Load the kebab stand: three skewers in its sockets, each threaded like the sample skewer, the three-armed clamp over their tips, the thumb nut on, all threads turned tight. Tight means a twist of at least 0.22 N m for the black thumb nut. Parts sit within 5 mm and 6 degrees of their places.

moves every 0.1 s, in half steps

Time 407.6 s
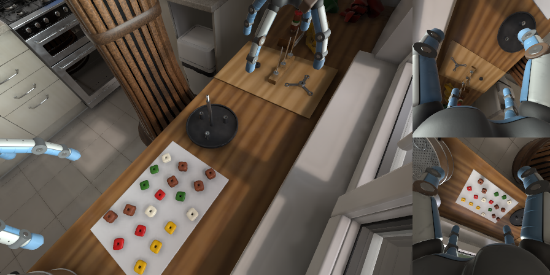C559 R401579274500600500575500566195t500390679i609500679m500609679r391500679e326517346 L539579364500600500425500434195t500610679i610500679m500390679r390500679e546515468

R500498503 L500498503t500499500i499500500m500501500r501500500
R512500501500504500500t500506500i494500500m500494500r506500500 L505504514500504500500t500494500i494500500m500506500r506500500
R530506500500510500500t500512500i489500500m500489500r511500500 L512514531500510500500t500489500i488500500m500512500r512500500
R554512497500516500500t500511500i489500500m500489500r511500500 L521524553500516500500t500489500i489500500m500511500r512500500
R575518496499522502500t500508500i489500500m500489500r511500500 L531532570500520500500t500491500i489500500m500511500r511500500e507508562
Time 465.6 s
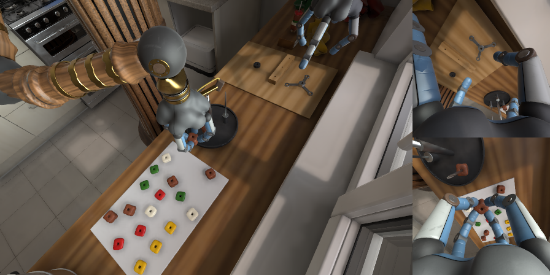C559 R478618324500600500475500403026t500477678i523500678m500523677r478500678e374563335 L587611402500600500579500439081t500551679i643500660m500450679r356500660e576502499

R563446573500522500500e571470475
R559458583500522500500e565448458
R552466588501520498500e564444460
R544476589503520500500e561470485
R535486585503518500500e556500511
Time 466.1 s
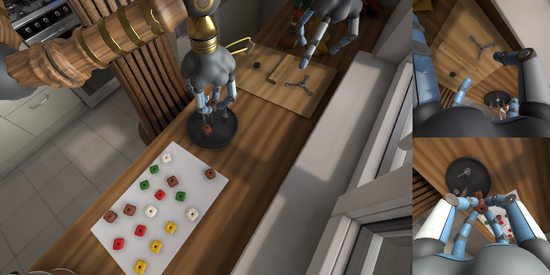C559 R494607346500600500455500411026t500477678i523500678m500523677r478500678e392553328 L587611402500600500579500439081t500551679i643500660m500450679r356500660e576501499

R524492572501514498500e543512519
R517496555501510498500
R508498536501506498500
R503500520
R500500507
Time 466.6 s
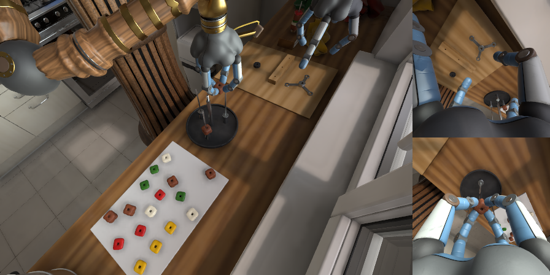C559 R498606360500600500448500415026t500477678i523500678m500523677r478500678e399556332 L587610402500600500579500439081t500551679i643500660m500450679r356500660e576501499

hold
hold
hold
R496498502500502500500
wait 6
R496500499
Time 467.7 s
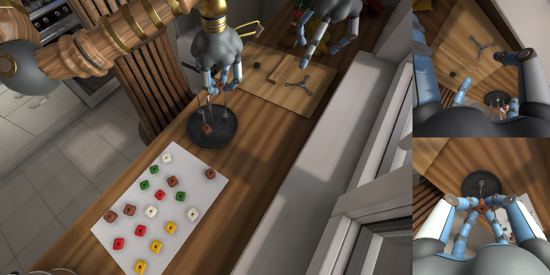C559 R499606360500600500447500415026t500477678i523500678m500523677r478500678e399557333 L587611402500600500579500439081t500551679i643500660m500450679r356500660e576502499

hold
R497498500
hold
hold
R502500501
R506502502
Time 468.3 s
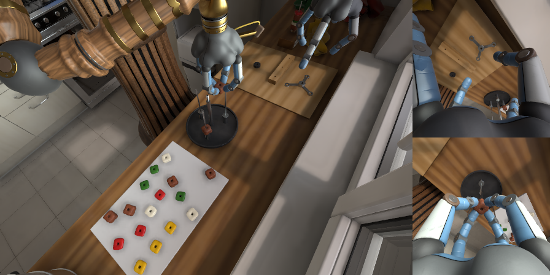C559 R499607360500600500447500415026t500477678i523500678m500523677r478500678e400557333 L587611402500600500579500439081t500551679i643500660m500450679r356500660e576502499

R508502503
R506502505
R505502504
R506504502
R506504502
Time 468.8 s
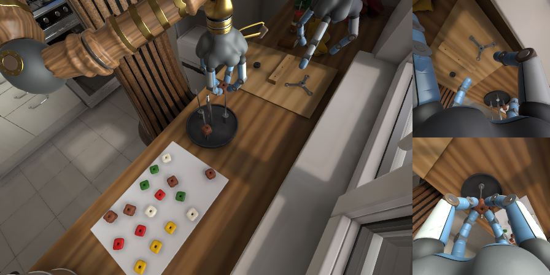C559 R502608361500600500447500415026t500477678i523500678m500523677r478500678e402557333 L587611402500600500579500439081t500551679i643500660m500450679r356500660e576502499

R505504504
R505506504
R503506502
R499508502t500507497i493500497m501492497
R497508500
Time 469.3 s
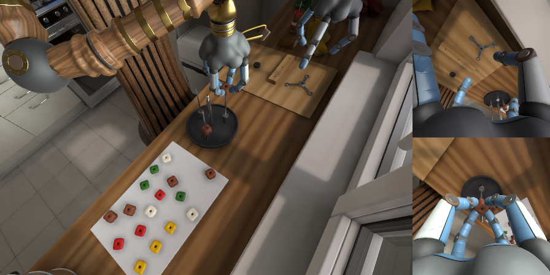C559 R503610362500600500447500415026t500477678i524500678m500523678r478500678e404557334 L587611402500600500579500439081t500551679i643500660m500450679r356500660e576502499

R497510500e502496497
R497508500
R497504500i492500496m500491495
hold
hold
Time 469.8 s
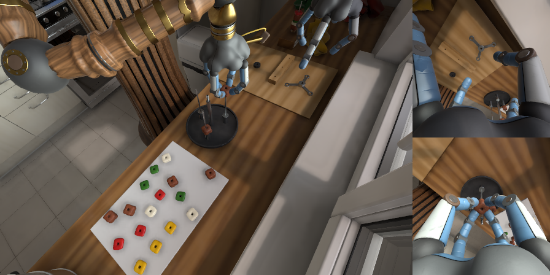C559 R503612362500600500447500415026t500478678i524500678m500523678r478501678e403557334 L587611402500600500579500439081t500551679i643500660m500450679r356500660e576502499

R496502499
R496522499
R494548498
R492574497e491520516
R495588496e491522519
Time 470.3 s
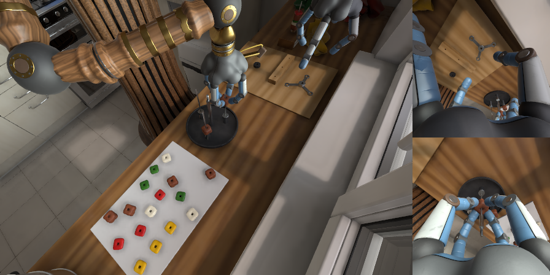C559 R503625361500600500447500415026t500478678i524500678m500523678r478501678e401560337 L587611402500600500579500439081t500551679i643500660m500450679r356500660e576502499

R496586499e495522521
R496572502e496518519
R497552500
R496534502
R497516500
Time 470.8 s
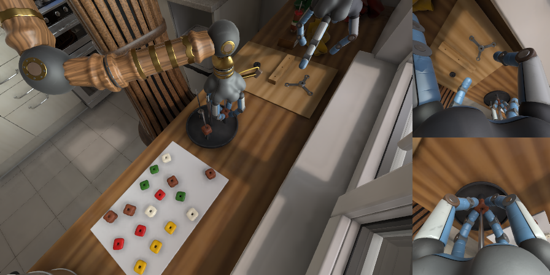C559 R503641361500600500447500415026t500478678i524500678m500523678r478501678e400565341 L587611402500600500579500439081t500551679i643500660m500450679r356500660e576501499

hold
hold
hold
Rt500503498i496500498m500496498r505500498 Lt500493500i503500498m500506500r498500498
R497500500t500499500i499500500m500499500r501500500 Lt500488500m500511500
Ri501500500m500501500r499500500 Lt500487500m500512500
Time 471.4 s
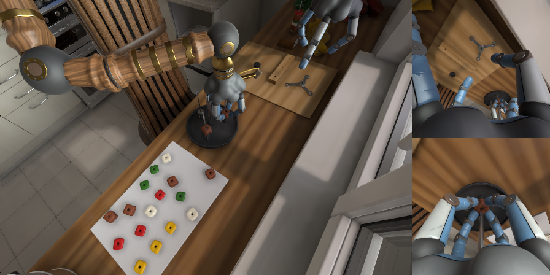C559 R503641361500600500447500415028t500476678i524500678m500524678r477500678e400566342 L587611402500600500579500439065t500542679i645500658m500457679r357500661e576501499

R497498500t500499500i502500500m500502500r498500500 Lt500487500m500512500r497500497
R497496500t500498500i502500500m500502500r498500500 Lt500488500m500512500
R497492500t500497500i503500500m500503500r497500500 Lt500494500m500507500
R496474499t500497500i503500500m500503500r497500500 Lt500496500m500506500
R496452499t500496500i503500500m500503500r496500500e507484483 Lt500497499m500503499
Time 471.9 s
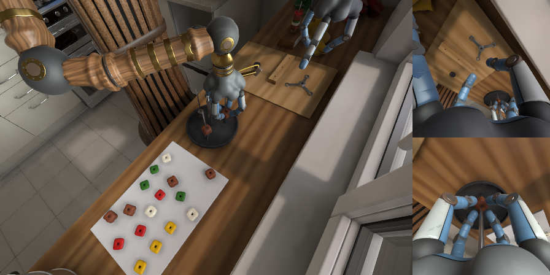C559 R503637361501600500447500415035t500473678i528500678m500528678r473500678e399565341 L587611402500600500579500439039t500528679i646500657m500470679r358500661e576501499

R498426499m500503500r496500500e512474477 Lt500494497i496500503m500508497r499500499
R498406499t500498501i502500501m500502501e515470476 Lt500500499i501500500m500502500r495500496
R497400500500496500500t500499501r498500501e517468473 Lt500502501i501500499
R495402496500490500500t500499501m500501501e518464471 Lr496500496
R491422481500482503500e512462469
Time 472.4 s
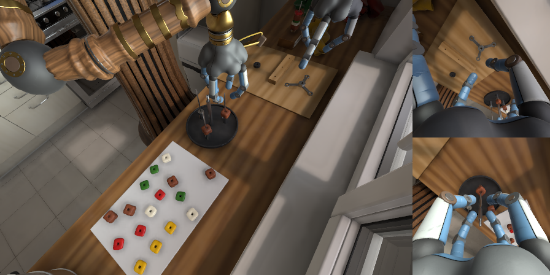C559 R502612360501600500452500412041t500470679i530500679m500530679r469500679e401558334 L587610402500600500579500439036t500528679i646500658m500472679r354500658e576502499

R487446463500474503500e501462468
R480476443502468501500e483466465
R474496424502466501500e470468466
R473512418500466500500e467472471
R472520420500466500500
